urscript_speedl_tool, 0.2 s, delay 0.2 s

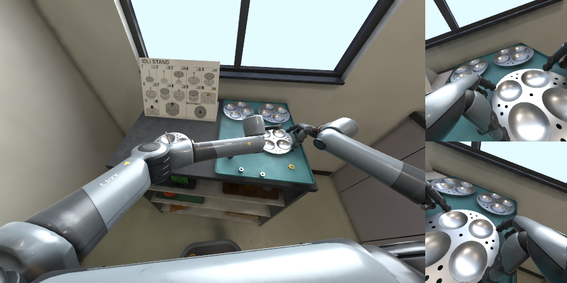R 386 529 454, -30 95 4, 18 2 98, 63, tips 15 -7 123, 28 100 125, 6 44 72, -13 40 64. L 220 531 471, 32 95 -1, 2 -2 -100, 69, tips 14 13 122, 29 -102 125, 6 -44 74, -13 -40 66. Base. Head -5 50. Camera 546, 0 77 64, 100 0 0

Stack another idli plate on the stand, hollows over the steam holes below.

speedl(in_tool([0.009, -0.003, -0.028, 0.00, 0.00, 0.00]), a=5) # right
rq_move(130) # right
set_thumb([0.000, 0.000, 0.000]) # right
set_index([0.000, 0.000, 0.000]) # right
set_middle([0.000, 0.000, 0.000]) # right
set_ring([0.000, 0.000, 0.000]) # right
speedl(in_tool([0.011, 0.003, -0.029, 0.00, 0.00, 0.00]), a=5) # left
rq_move(114) # left
set_thumb([0.000, 0.000, 0.000]) # left
set_index([0.000, 0.000, 0.000]) # left
set_middle([0.000, 0.000, -0.006]) # left
set_ring([0.000, 0.000, -0.006]) # left
set_base([0.000, 0.000, 0.00])
set_head([0.00, 0.00])
